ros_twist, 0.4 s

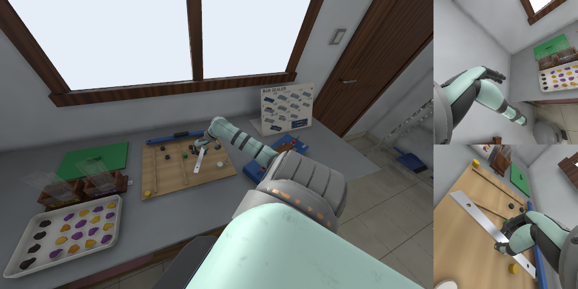R 415 -414 877, -5 -3 -100, 86 51 -6, 17, tips 13 23 104, 20 53 105, 5 53 105. L 387 327 1344, 0 0 -100, -100 0 0, 81, tips 13 10 103, 18 -89 104, 3 -90 105. Base. Head -52 44. Camera 70 -65 1450, 40 -57 -72, -79 -62 4

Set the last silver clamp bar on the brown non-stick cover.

right_twist: {linear: {x: -0.165, y: -0.167, z: 0.016}, angular: {x: -0.03, y: 0.06, z: -0.41}}
right_gripper: {position: 0.003}
right_thumb: {thumb_x: 0.000, thumb_y: 0.000, thumb_z: 0.000}
right_index: {index_x: 0.000, index_y: 0.000, index_z: 0.000}
right_middle: {middle_x: 0.000, middle_y: 0.000, middle_z: 0.000}
left_twist: {linear: {x: 0.000, y: 0.000, z: 0.000}, angular: {x: 0.00, y: 0.00, z: 0.00}}
left_gripper: {position: 0.081}
left_thumb: {thumb_x: 0.000, thumb_y: 0.000, thumb_z: 0.000}
left_index: {index_x: 0.000, index_y: 0.000, index_z: 0.000}
left_middle: {middle_x: 0.000, middle_y: 0.000, middle_z: 0.000}
cmd_vel: {linear: {x: 0.000, y: 0.000}, angular: {z: 0.000}}
head: {pan: 0.00, tilt: 0.00}
